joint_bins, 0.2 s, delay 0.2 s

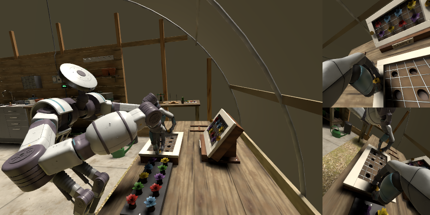R joints 109 51 -61 96 104 -78 -39, 753 -198 84, 0 0 -100, 16 99 0, 17, tips 20 40 153, 34 77 154, 9 76 153. L joints 108 39 -63 115 45 -109 82, 751 125 84, 0 0 -100, -92 -40 1, 17, tips 22 -40 153, 33 -77 154, 9 -78 154. Torso joints 293. Base. Camera 951 -925 445, -22 96 -18, 98 21 -6

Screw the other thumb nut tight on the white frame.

131 134 122 148 85 133 210 1 128 124 130 128 130 129 128 128 128 129 141 128 124 157 169 66 4 128 126 127 128 130 128 128 129 128 128 128 128 128
